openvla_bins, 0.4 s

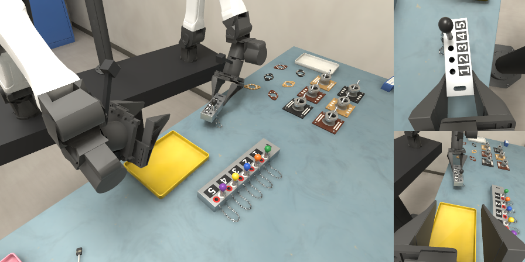R -98 -45 579, 53 -15 83, 81 38 -45, 75. L 73 -102 865, -28 93 24, -89 -35 31, 40. Camera 565, 4 -73 -68

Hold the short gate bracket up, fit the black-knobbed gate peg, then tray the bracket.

130 129 132 128 128 128 204 96 147 73 127 167 161 102
